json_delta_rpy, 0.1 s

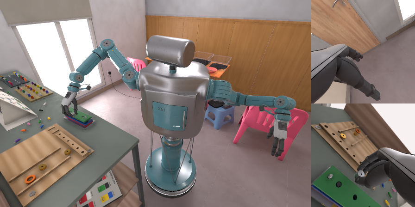R 282 -575 106, 2 0 -100, 99 -17 2, 14, tips 15 32 124, 24 61 125, 7 62 125. L 145 540 49, 0 0 -100, -100 0 0, 96, tips 15 12 123, 21 -106 124, 4 -106 125. Base. Camera 837 151 676, -79 -27 -56, -31 95 -1

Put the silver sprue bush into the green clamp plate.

{"right": {"position": {"x": -11.5, "y": -5.9, "z": -2.5}, "rotation": {"roll": 0.2, "pitch": -0.2, "yaw": -0.1}, "grip": 0.00}}
